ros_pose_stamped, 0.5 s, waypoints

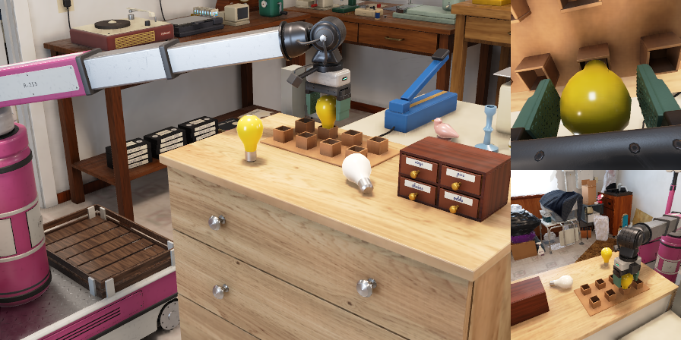R 370 -922 74, 1 -1 -100, 0 100 -1, 76. Camera -872 -1907 574, 66 65 -38, 70 -72 -3
pose: {position: {x: 0.3702, y: -0.9215, z: 0.0743}, orientation: {x: 0.000, y: 1.000, z: -0.003, w: 0.004}}
gripper: {position: 0.0757}

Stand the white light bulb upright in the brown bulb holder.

pose: {position: {x: 0.3249, y: -0.9437, z: 0.1245}, orientation: {x: -0.079, y: 0.995, z: -0.052, w: -0.023}}
